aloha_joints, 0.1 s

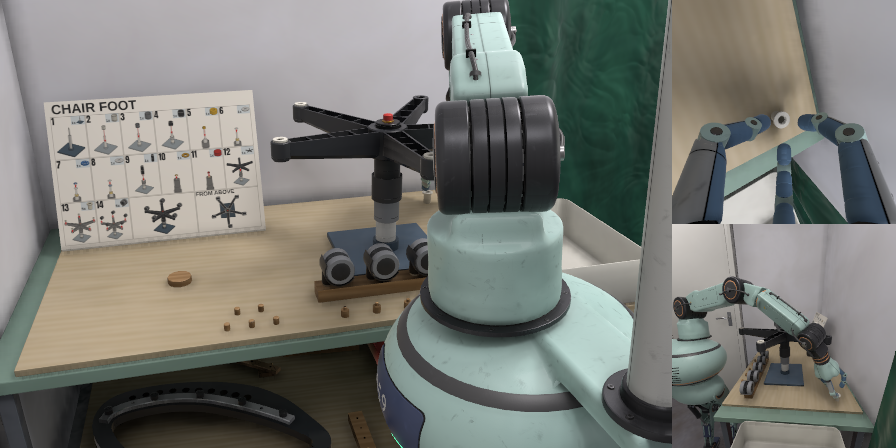R joints 112 75 50 33 39 2, -251 -736 75, 11 -44 -89, -73 -64 23, 37, tips 0 -26 146, 23 13 146, -23 13 147. Torso joints 310. Base. Camera 294 576 581, -21 -89 -40, -97 24 -2
[1.961, 1.301, 0.876, 0.571, 0.683, 0.041, 0.26, 0.000, -0.026, 0.146, 0.023, 0.013, 0.146, -0.023, 0.013, 0.147, 0.310, 0.000, 0.000, 0.000]

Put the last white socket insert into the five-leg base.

[1.956, 1.330, 0.839, 0.565, 0.687, 0.052, 0.26, 0.000, -0.026, 0.147, 0.023, 0.013, 0.146, -0.023, 0.013, 0.147, 0.310, 0.000, 0.000, 0.000]
